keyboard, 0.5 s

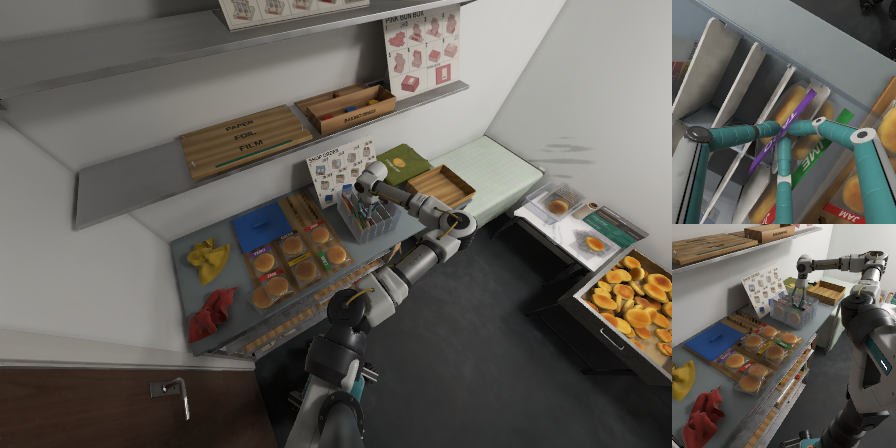R 152 918 650, 0 100 0, -89 0 -45, 8, tips 0 -11 199, 9 6 199, -9 5 199. Base. Head -68 56. Camera 1053, 0 84 55, 100 0 0

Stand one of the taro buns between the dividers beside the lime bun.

> a1 r22 z12 thumb 0 -2 0 index 2 1 1 middle -2 1 1
